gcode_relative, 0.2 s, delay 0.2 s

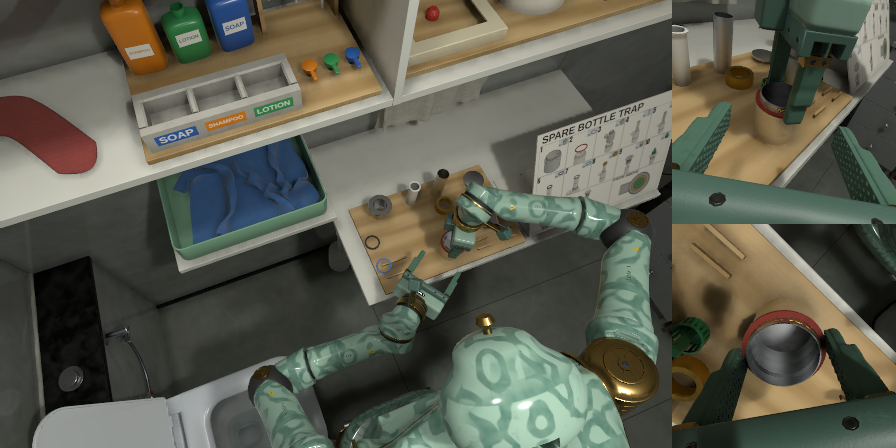R 471 -229 875, 1 0 -100, -82 57 -1, 65. L 417 -149 903, 55 -80 -23, -82 -57 -1, 84. Base. Camera 163 199 1898, 41 -14 -90, -35 -94 -1

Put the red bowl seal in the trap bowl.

T1 G91 G1 X0.0 Y0.0 Z0.0 A0.0 B0.0 C0.0 S79.2
